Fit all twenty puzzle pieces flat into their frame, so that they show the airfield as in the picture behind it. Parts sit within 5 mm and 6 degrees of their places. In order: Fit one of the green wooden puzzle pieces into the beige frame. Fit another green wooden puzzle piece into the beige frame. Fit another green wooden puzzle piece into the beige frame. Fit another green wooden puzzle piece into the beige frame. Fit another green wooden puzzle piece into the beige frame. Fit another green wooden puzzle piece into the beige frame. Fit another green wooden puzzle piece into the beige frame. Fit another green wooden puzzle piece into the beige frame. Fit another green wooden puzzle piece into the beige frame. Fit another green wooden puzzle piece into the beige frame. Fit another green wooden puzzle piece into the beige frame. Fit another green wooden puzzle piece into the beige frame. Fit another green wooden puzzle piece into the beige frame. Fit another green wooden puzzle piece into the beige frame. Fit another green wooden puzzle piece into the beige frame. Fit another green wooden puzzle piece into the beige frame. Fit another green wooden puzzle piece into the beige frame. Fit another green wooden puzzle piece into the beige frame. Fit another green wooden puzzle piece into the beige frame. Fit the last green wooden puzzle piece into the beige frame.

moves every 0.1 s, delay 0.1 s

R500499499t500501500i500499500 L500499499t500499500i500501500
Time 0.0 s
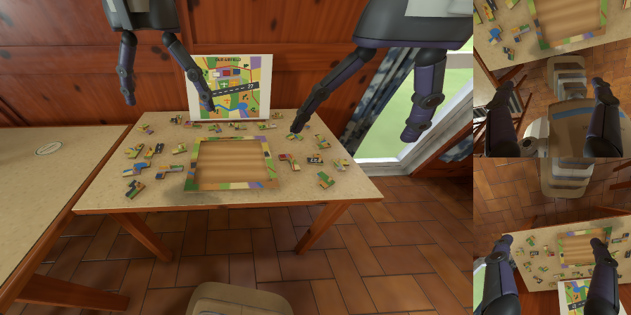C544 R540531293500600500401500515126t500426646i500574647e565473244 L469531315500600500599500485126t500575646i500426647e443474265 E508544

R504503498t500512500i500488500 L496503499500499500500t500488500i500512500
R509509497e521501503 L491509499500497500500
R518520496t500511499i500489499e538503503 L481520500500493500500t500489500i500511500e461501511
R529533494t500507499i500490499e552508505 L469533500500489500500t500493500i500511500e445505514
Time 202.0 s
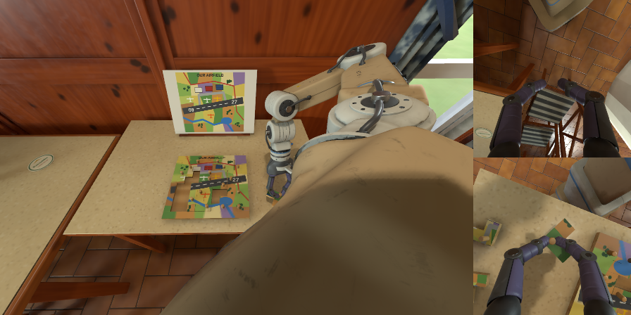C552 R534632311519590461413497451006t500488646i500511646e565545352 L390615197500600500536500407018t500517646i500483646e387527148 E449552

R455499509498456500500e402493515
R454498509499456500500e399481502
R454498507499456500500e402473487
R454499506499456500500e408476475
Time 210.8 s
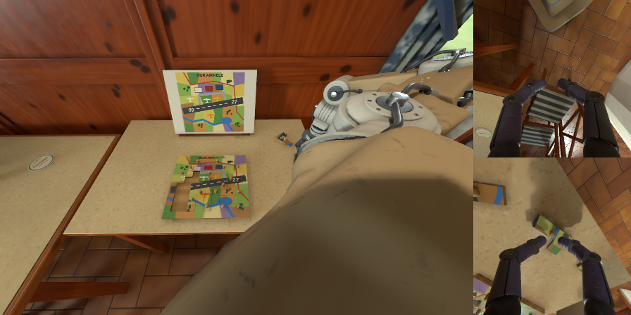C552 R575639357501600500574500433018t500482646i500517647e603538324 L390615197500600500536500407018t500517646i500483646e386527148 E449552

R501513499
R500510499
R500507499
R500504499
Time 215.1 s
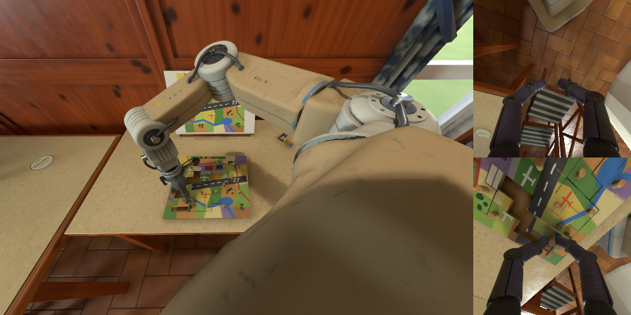C552 R451636311501600500559499419007t500488646i500511646e491541334 L391616197500600500536500407018t500517646i500483646e387528148 E449552

R497514499
R501511500
hold
hold
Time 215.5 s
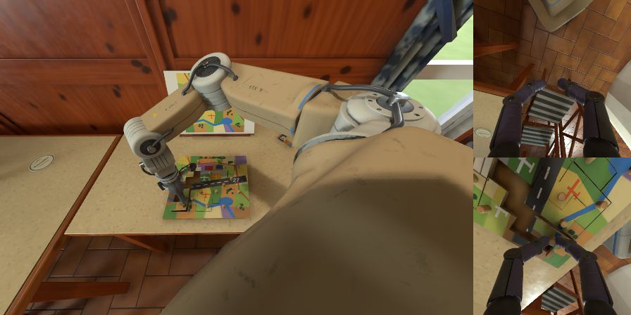C552 R450641311501600500558500419007t500488646i500511646e490544333 L391616197500600500536500407018t500517646i500483646e387528148 E449552

hold
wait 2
R503499501
hold
R503499500
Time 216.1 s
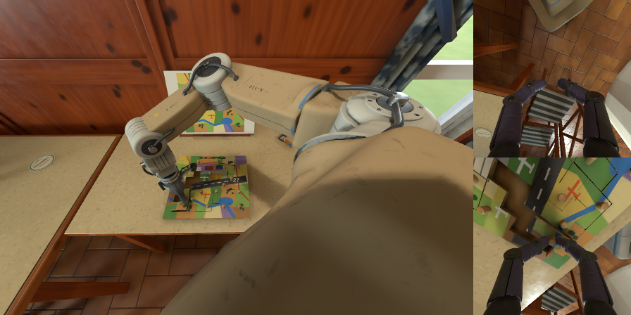C552 R450641311500600500558500419007t500488646i500511646e491544333 L391616197500600500536500407018t500517646i500483646e387528148 E449552

hold
hold
R501501500498501500500
R500503501497502500500
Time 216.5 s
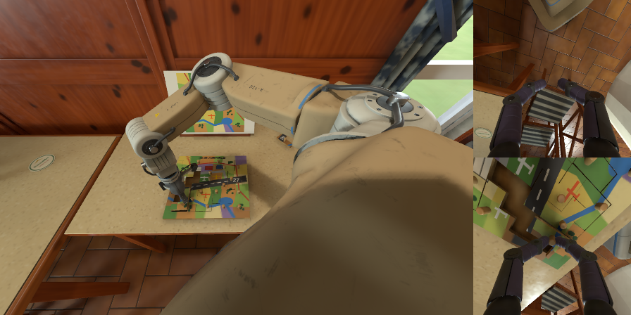C552 R450641311501600499558499419007t500488646i500511646e491544334 L391616197500600500536500407018t500517646i500483646e387528148 E449552

R501503501
R501502500
R501502500
R501502500
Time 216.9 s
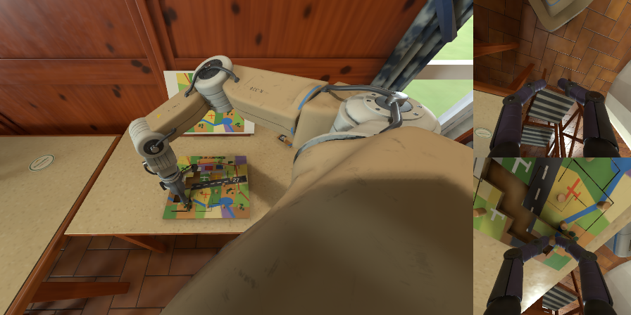C552 R450643311501600498557498418007t500488646i500511646e491546333 L391616197500600500536500407018t500517646i500483646e387528148 E449552

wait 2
R502499500
hold
R502499500499500500500
R502501499
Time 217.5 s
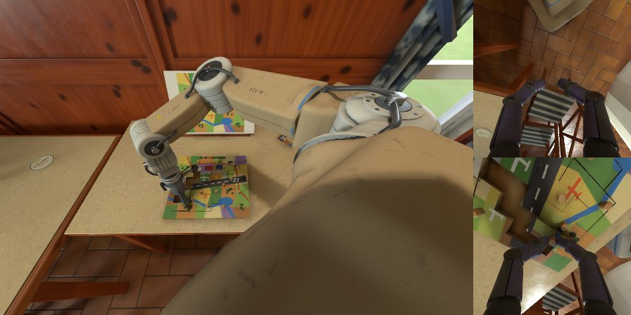C552 R450643311501600497557497418007t500488646i500511646e491546334 L391616197500600500536500407018t500517646i500483646e387528148 E449552

R502503498499501500500
R502503498
R501502499499500501500
hold
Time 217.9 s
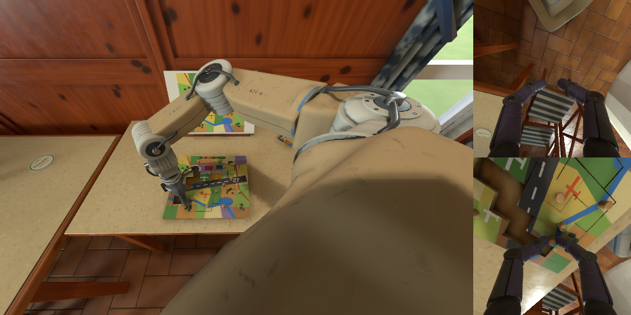C552 R450645311500600496557496418006t500488646i500511646e492547334 L391616197500600500536500407018t500517646i500483646e387528148 E449552

hold
hold
Rt500505498i500492497
Rt500499500i500499500
Rt500498500i500502500
Rt500496500i500504500
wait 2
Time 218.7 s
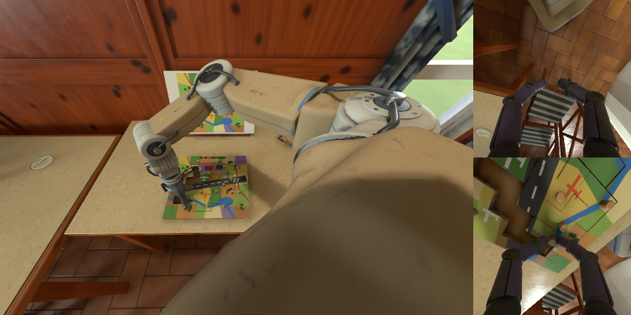C552 R450645311500600496557496418014t500484646i500515647e492548334 L391616197500600500536500407018t500517646i500483646e387528148 E449552

Rt500499500i500502500
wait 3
R502493500
R502481499
R506475501
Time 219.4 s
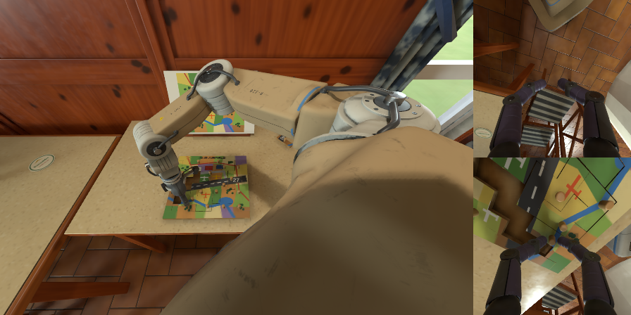C552 R450642310500600496557497418016t500483646i500517647e492545334 L391616197500600500536500407018t500517646i500483646e387528148 E449552

R513477505500498500500t500499500
R526483512499495500500
R542489520499493500500
R555493523498491500500e545491531
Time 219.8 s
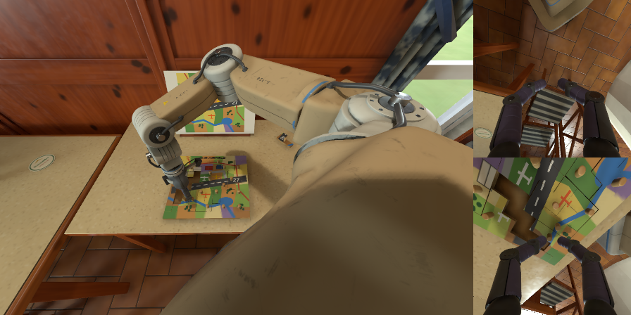C552 R458635314500600496561497421017t500483646i500517647e502540343 L391616197500600500536500407018t500517646i500483646e388528148 E449552

R561496523498490501500e554492530
R561497521498490501500
R561498518498491500500
R563499516499490500500
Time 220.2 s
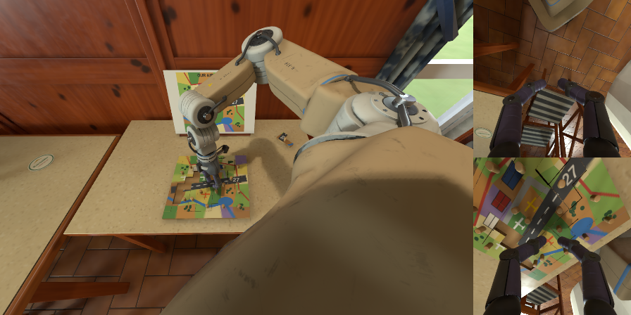C552 R487632324499600493573496431017t500483646i500517647e528537354 L390616197500600500536500407018t500517646i500483646e387527147 E449552

R564499513499490501500
R565499510499490501500
R565499508499490501500
R564500505499491500500
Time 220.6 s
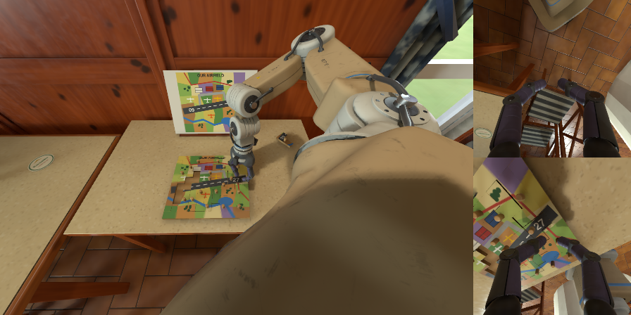C552 R511632329497600491581497442017t500483646i500517647e560538354 L390616197500600500536500407018t500517646i500483646e387528147 E449552

R564500502499491500500
R564499499499490501500
R563500496499490501500
R564500493499490501500
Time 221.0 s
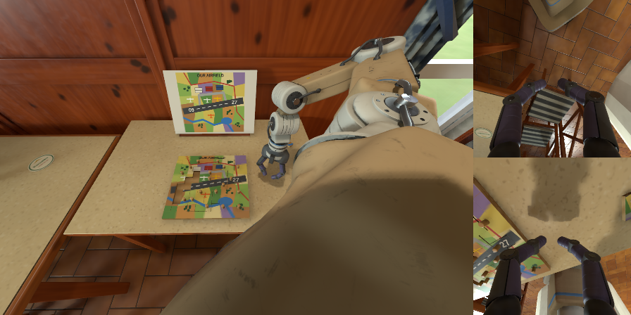C552 R538632329497599489589498454017t500483646i500517647e592540337 L390615197500600500536500407018t500517646i500483646e387527148 E449552

R566500491499490501500e552492440
R560501490499491501500
R553503489500491501500
R541508490500493501500
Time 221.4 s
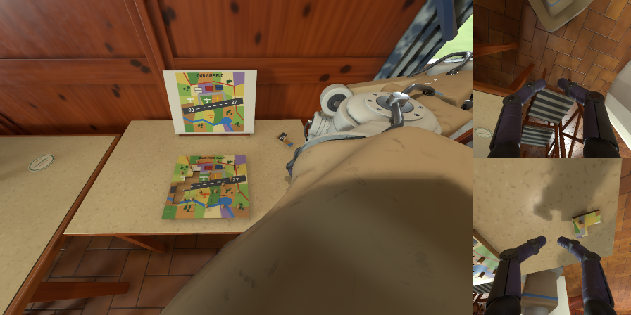C552 R565633326496599487594499467017t500483646i500517647e609536312 L390615197500600500536500407018t500517646i500483646e386527148 E449552

R527514493500495500500
R515513496e504504491
R507506498e502504495
hold
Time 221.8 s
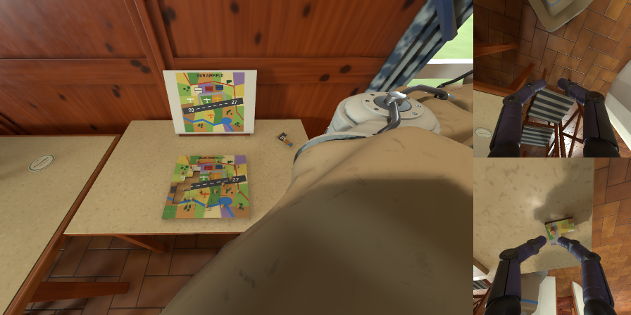C552 R575639323496599486596500473017t500483646i500517647e612537307 L390616197500600500536500407018t500517646i500483646e386527148 E449552

R500499499
hold
R500503499
R500509499
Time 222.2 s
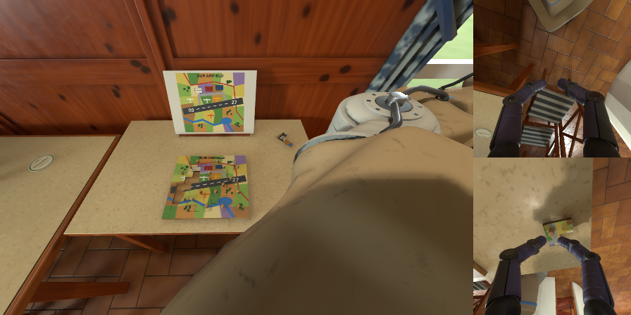C552 R575639323497599487596500473017t500483646i500517647e612537307 L390616197500600500536500407018t500517646i500483646e386528148 E449552

R500512499
R500512500
R501509500
R501506499
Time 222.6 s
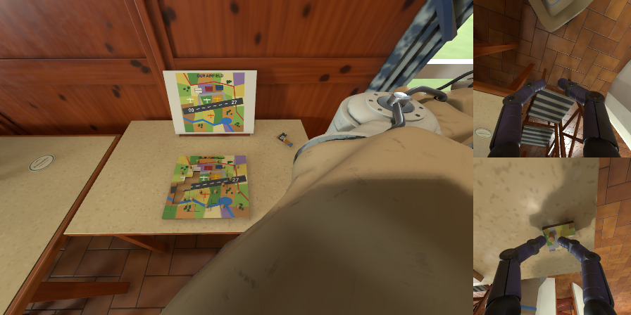C552 R575645323497599486596500473017t500483646i500517647e611540309 L390616197500600500536500407018t500517646i500483646e386528148 E449552

R500503499
hold
hold
hold
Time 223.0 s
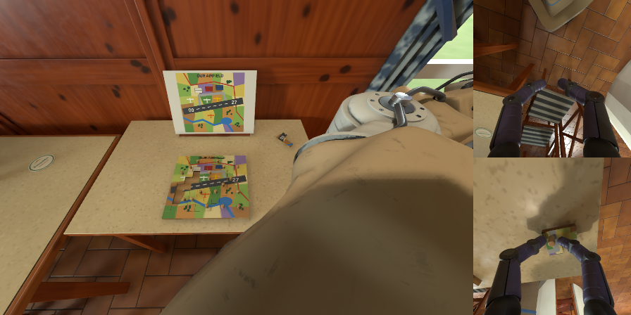C552 R575646323497599487596500473017t500483646i500517647e610540310 L390616197500600500536500407018t500517646i500483646e386528148 E449552

hold
R500499499
R499499498
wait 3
Rt500504500i500495500
hold
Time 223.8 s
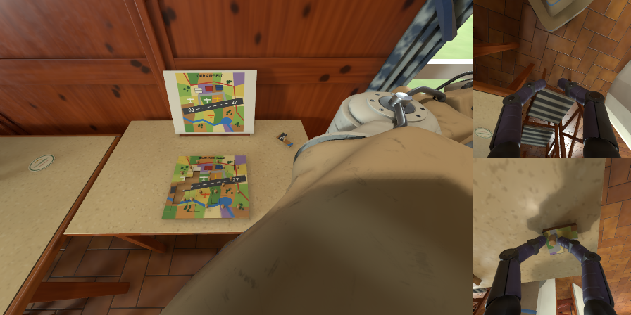C552 R575646323497599487596500473014t500484646i500515647e610540310 L390616197500600500536500407018t500517646i500483646e386528148 E449552

Rt500504500i500495500
Rt500504500i500495500
Rt500500501i500499500
Rt500503498i500493497
Rt500508496i500487494
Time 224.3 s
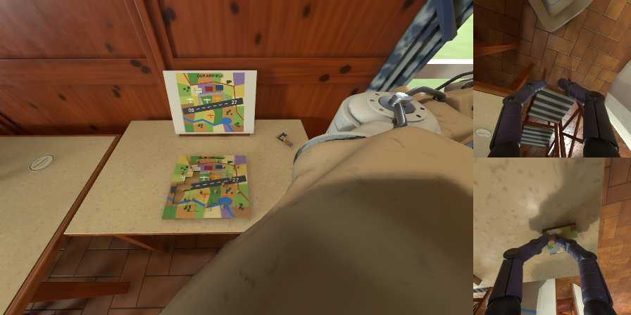C552 R575646323497599487596500473008t500486646i500512647e610540310 L390616197500600500536500407018t500517646i500483646e386528148 E449552

Rt500511495i500484492
R501492500i500485493
R501480500e504493492
R497474501500503500500e504492493
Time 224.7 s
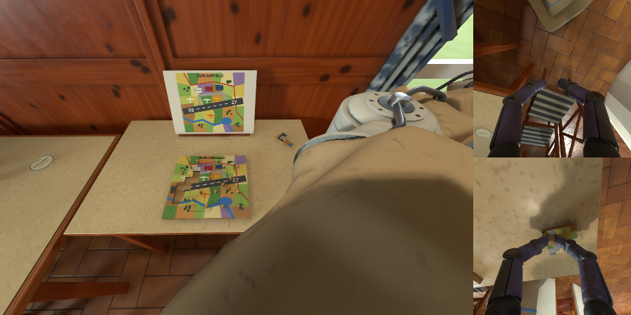C552 R575642323497599487596500473007t500487645i500511646e611538308 L390616197500600500536500407018t500517646i500483646e386528148 E449552

R490473505500509500500
R477478511500519499500
R461486517499531499500
R450492520499539499500e481508541
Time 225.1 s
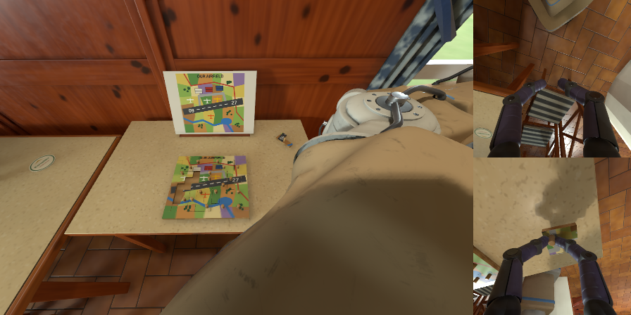C552 R565634328494599488584499447006t500488645i500511646e609537314 L390616197500600500536500407018t500517646i500483646e386528149 E449552

R446495520499543499500e475511543
R445496518499544499500
R443497516499546499500
R442498513499545500500
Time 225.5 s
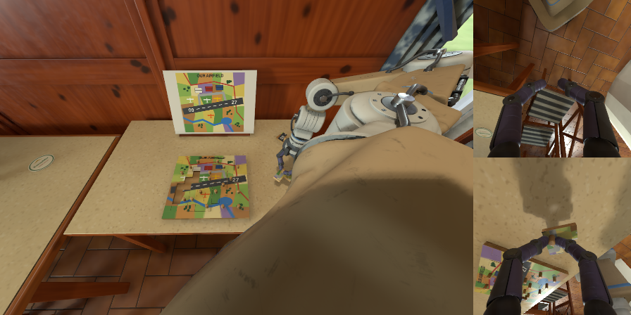C552 R540632337490599493535497406006t500488645i500511646e595540334 L390616197500600500536500407018t500517646i500483646e386528148 E449552

R441498510498545500500
R440498507498546500500
R440498505498546501500
R441498502499546501500
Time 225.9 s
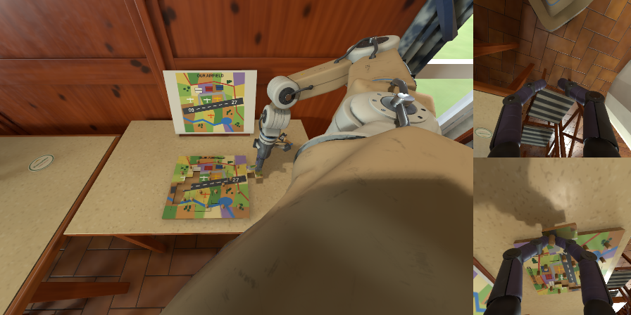C552 R515632341487599498469494405006t500488645i500511646e572539350 L390616197500600500536500407018t500517646i500483646e387527148 E449552

R440499499499546501500e429498520
R441499496499545501500
R441498494499545502500
R441499491499545502500
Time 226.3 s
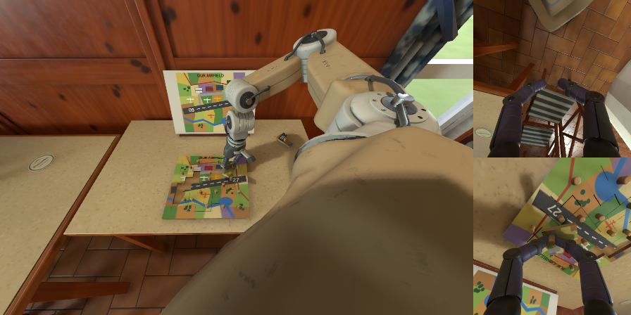C552 R485632340487599507412492453006t500488645i500511646e541539356 L390616197500600500536500407018t500517646i500483646e387527148 E449552

R441499488499545502500
R444500486499543502500
R451501486500538502500e442504479
R463505489500530502500
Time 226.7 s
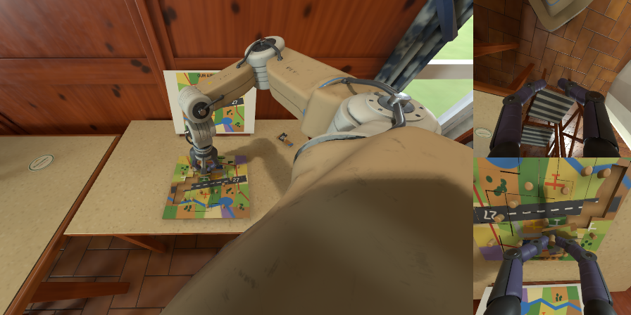C552 R462633335492599512401490511006t500488645i500511646e513541349 L390616197500600500536500407018t500517646i500483646e387527148 E449552

R476509492500520502500
R488512496500510502500
R497513499501504501500
R501511500
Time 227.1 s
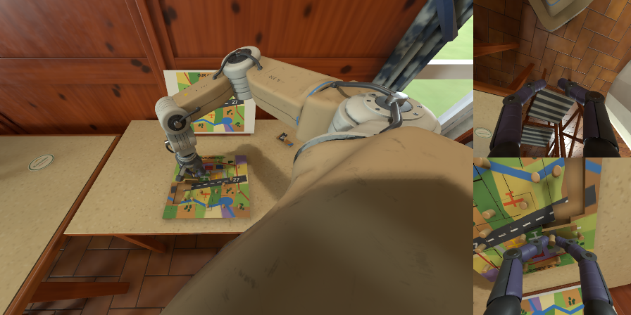C552 R457638333492599513404489525006t500488645i500511646e505546345 L391615197500600500536500407018t500517646i500483646e387527148 E449552

hold
hold
hold
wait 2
R502499501
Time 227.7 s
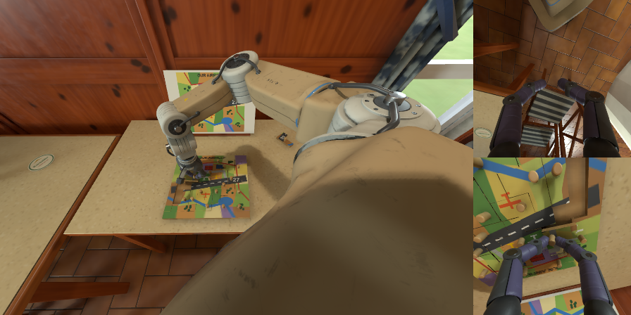C552 R457640333492599514404489525006t500488645i500511646e505547345 L390616197500600500536500407018t500517646i500483646e387527148 E449552

hold
R502499500
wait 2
R501500500
R501502500499500500500
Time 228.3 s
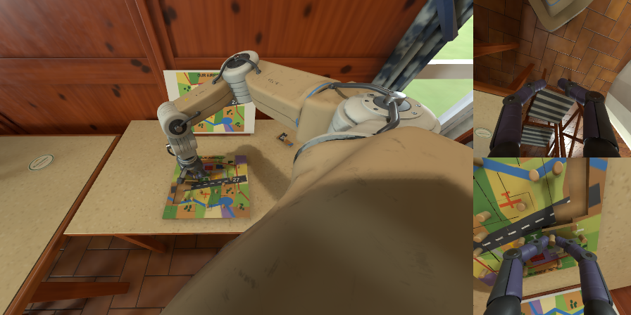C552 R457640333492599514404489525006t500488645i500511646e505547345 L390616197500600500536500407018t500517646i500483646e387527148 E449552

R501504499
R501504499
R502502499
R504500499
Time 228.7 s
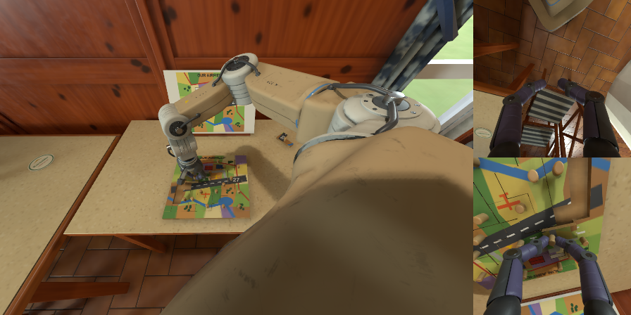C552 R457642333492599513404489525006t500488645i500511646e505548344 L390616197500600500536500407018t500517646i500483646e387527148 E449552

R503500499500500498500
R501500499500500495500
R499501500500500493500
R498502500500500492500
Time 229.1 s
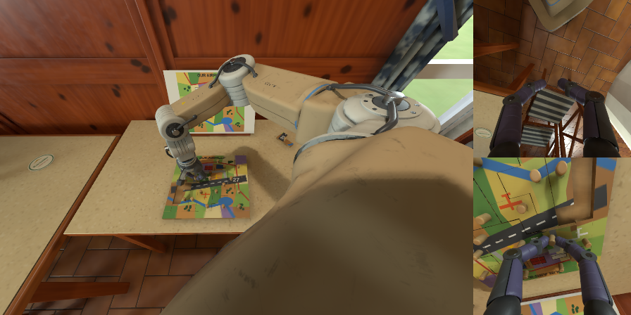C552 R458642333499599513403496525006t500488645i500511646e502548342 L390616197500600500536500407018t500517646i500483646e387527148 E449552

R499502501501501495500i500486495
R500502502501501498500
R501502502
R501501501
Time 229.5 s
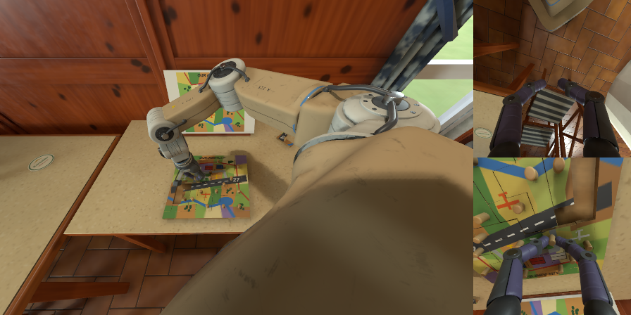C552 R457644334504599514403500526006t500488645i500511647e498549339 L391616197500600500536500407018t500517646i500483646e387527148 E449552

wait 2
R502499500
hold
Rt500508497i500489496
Rt500503499i500496499
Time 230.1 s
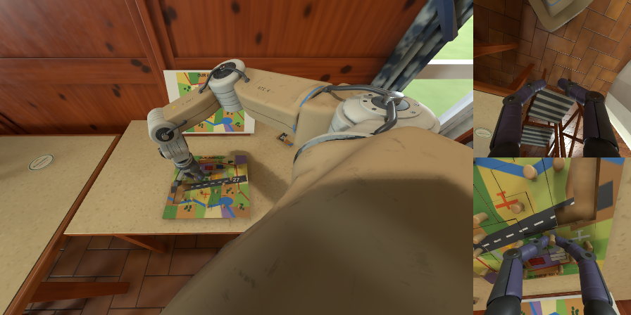C552 R457644334504599514403500526006t500488645i500511647e498549339 L391616197500600500536500407018t500517646i500483646e387527148 E449552

Rt500499500i500501500
Rt500497500i500503500
Rt500496500i500504500
hold
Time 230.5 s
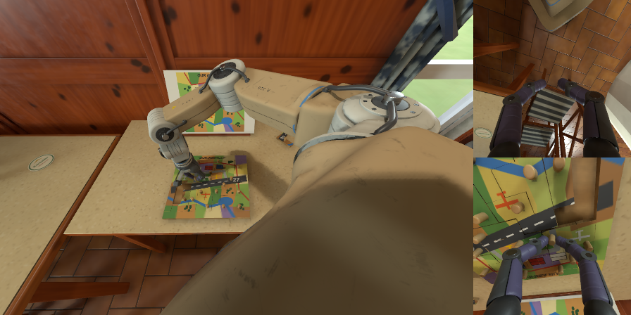C552 R457644334504599514403500526011t500485646i500513647e498549339 L391616197500600500536500407018t500517646i500483646e387527148 E449552

Rt500499500i500503500
R501499500t500501500
hold
hold
R502497500i500501500
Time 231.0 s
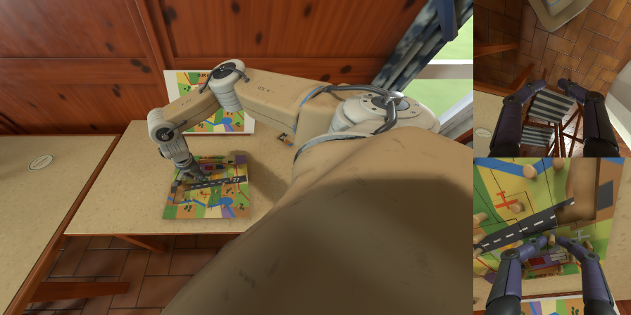C552 R457644334504599514403500526015t500484646i500516647e498549339 L391616197500600500536500407018t500517646i500483646e387527148 E449552

R502487500e498487501
R502477500t500499500i500501500e500477503
R508475503499497500500e503474506
R517480508498493499500e512477511
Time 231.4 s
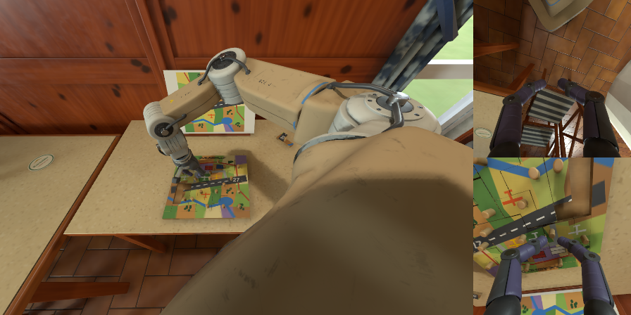C552 R459636335503599513403500522017t500483646i500517647e499541341 L391616197500600500536500407018t500517646i500483646e388528148 E449552

R532486517498487498500t500499500e527484519
R545491524498482498500e539487524
R552495528497479498500e549490525
R554497529497477498500e555497522
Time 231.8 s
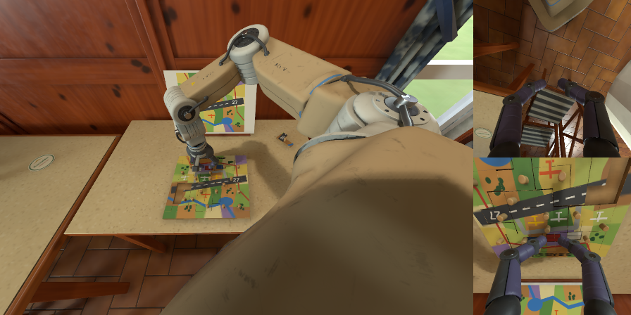C552 R475633343503599511400503499018t500483646i500517647e516535351 L391616197500600500536500407018t500517646i500483646e387528148 E449552

R552498529497477498500e555498516
R554498530498477498500
R553498529498478498500
R553499529498477498500
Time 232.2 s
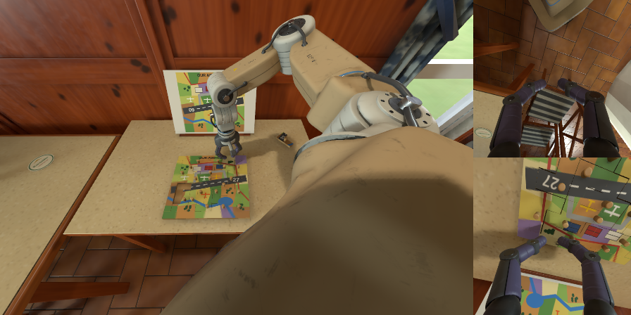C552 R498632356501600508406504466018t500483646i500517647e541533356 L390615197500600500536500407018t500517646i500483646e387527147 E449552

R554499529498477498500e553506497
R553499529498477498500
R553499529498477498500
R553499529498476499500
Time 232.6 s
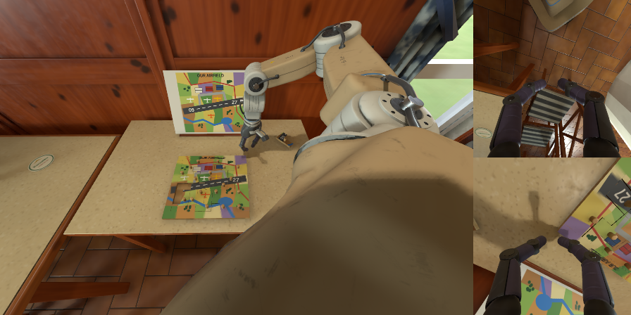C552 R520633369501600505423504436018t500483646i500517647e564536353 L390616197500600500536500407018t500517646i500483646e387528147 E449552

R553498528498476499500
R552499528499477499500
R553500529499477500500
R551500528499477500500
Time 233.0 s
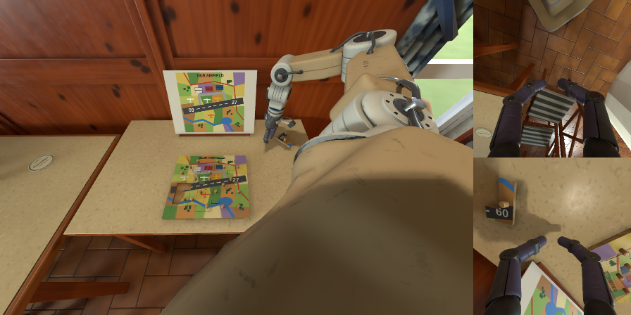C552 R546633383500600501453501411018t500483646i500517647e577538347 L390615197500600500536500407018t500517646i500483646e387528147 E449552

R546501525500479499500
R540504521500482499500
R527510515500487499500
R518514509500492499500
